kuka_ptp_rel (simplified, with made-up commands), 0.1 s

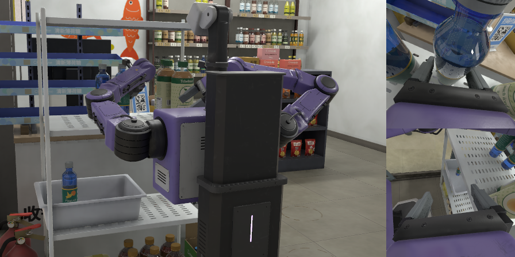R joints 142 65 80 139 105 56 -24, 347 -41 480, 36 70 -62, 93 -18 33, 94. L joints 102 9 101 58 -107 -95 -92, 748 76 471, 80 18 -57, 22 -98 -1, 76. Torso joints 500. Camera -1114 626 694, 89 -42 -18, -43 -90 2

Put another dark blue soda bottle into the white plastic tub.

L: GRIP(49.0)
